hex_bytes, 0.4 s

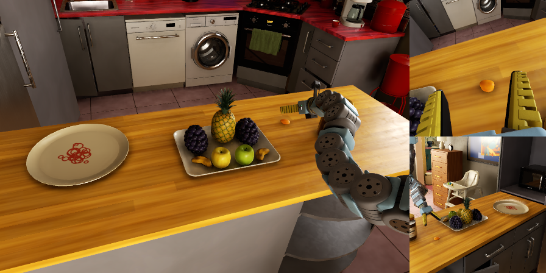R 407 627 1060, -26 57 78, 95 1 31, 92. Base. Camera 738, 2 60 80, 100 -4 0

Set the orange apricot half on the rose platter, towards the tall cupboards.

7E08248AF80080080053E800800800
